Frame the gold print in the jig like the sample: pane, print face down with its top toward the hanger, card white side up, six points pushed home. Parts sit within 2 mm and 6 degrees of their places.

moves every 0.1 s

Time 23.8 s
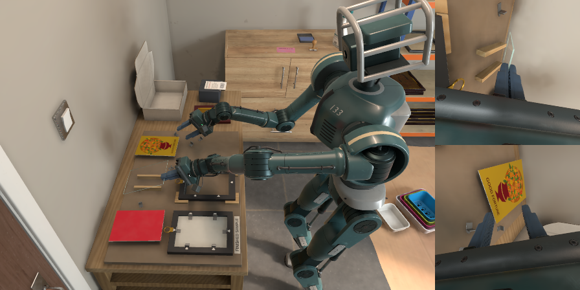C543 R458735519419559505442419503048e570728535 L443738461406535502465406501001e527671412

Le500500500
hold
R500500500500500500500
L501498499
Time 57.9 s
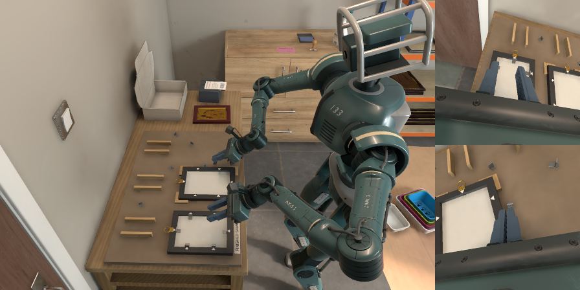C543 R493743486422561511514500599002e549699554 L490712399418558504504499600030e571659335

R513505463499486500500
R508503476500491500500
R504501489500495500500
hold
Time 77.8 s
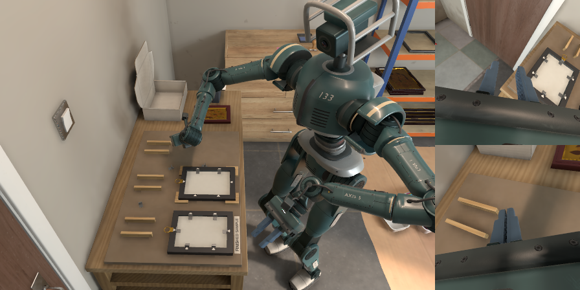C543 R454742520460562568586500551002e494687554 L525712376428558462453499588030e627659361

R512500454500480500500
R511500460500482500500
R512500456500480500500
R515500447500476500500
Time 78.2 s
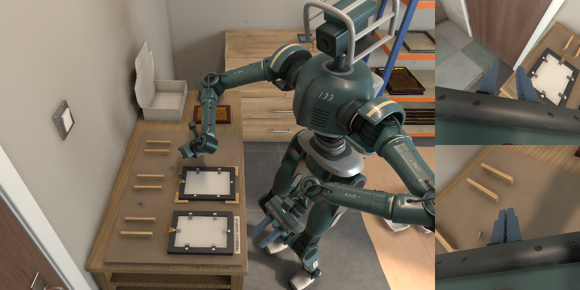C543 R459742501442561554568499573002e493688546 L525712376428558462453499588030e627659361

R516501440500474500500
R517502439499473500500
R518504439499473500500e500498470
R518504439500473500500
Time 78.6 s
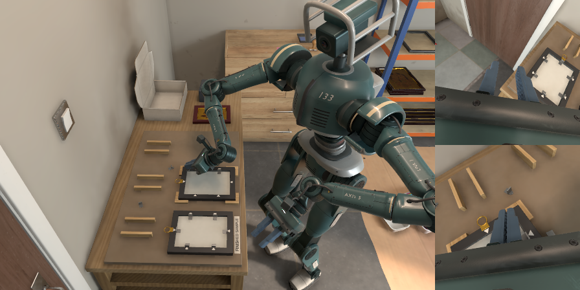C543 R466743476426561528535500594002e493688534 L525712376428558462453499588030e627659361

R518504440500474500500
R518504444500476499500
R514504458500482500500
R508502473499488500500
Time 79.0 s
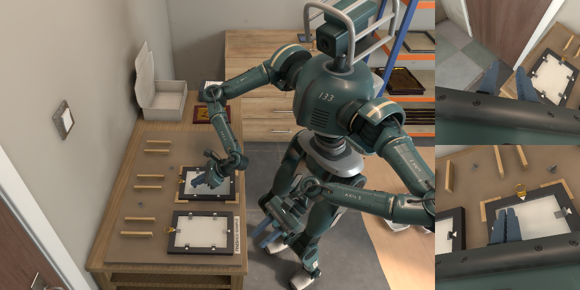C543 R473744455421561505506499600002e494688522 L525712376428558462453499588030e627659361

R504501487499494500500
hold
hold
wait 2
R499507500
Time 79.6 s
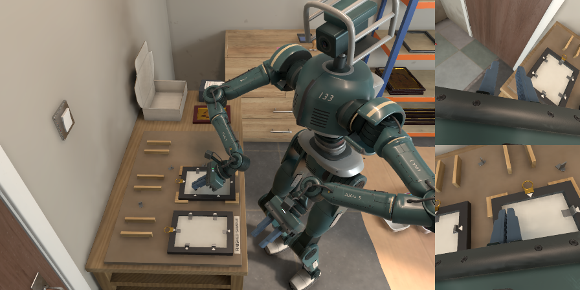C543 R474744453421562502503500600002e495688521 L525712376428558462453499588030e627659361

R499513500
R500514499
R500510499
R500506497
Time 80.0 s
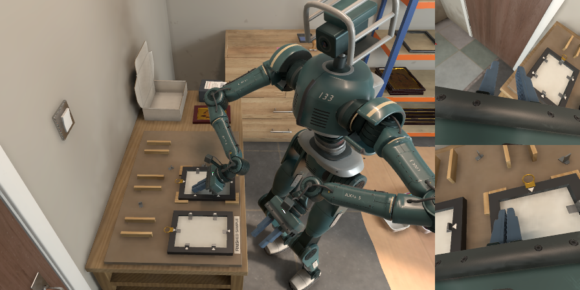C543 R473749453421562502503500600002e496691520 L525712376428558462453499588030e627659361

R500503494498499500500
R501501491495499499500
R501502489492498499500
R502503487490498500500
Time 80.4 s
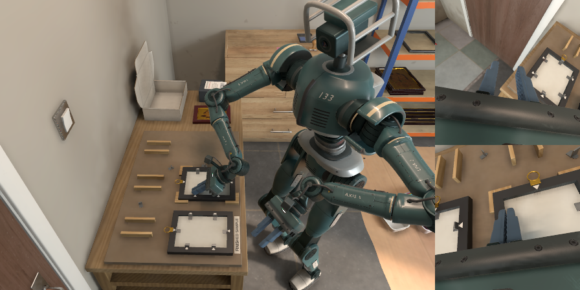C543 R473749450421561497502507600002e496691520 L525712376428558462453499588030e627659361

R502503486489497500500
R503503488
hold
hold
